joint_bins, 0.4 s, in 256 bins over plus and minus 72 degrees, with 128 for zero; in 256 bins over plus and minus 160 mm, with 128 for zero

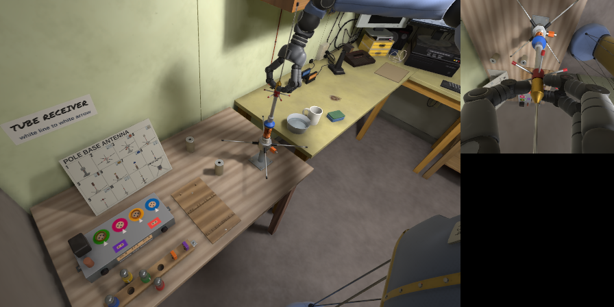R joints 124 66 -122 101 -69 30 -44, 735 -458 1275, 7 40 -91, -99 15 0, 16, tips 0 -22 159, 15 19 161, -15 14 160. Torso joints 892. Base. Camera 421 382 1837, 35 -57 -74, -82 -57 6

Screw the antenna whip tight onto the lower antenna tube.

128 128 128 128 128 128 128 0 128 138 123 128 121 124 128 122 124 128 128 128 128
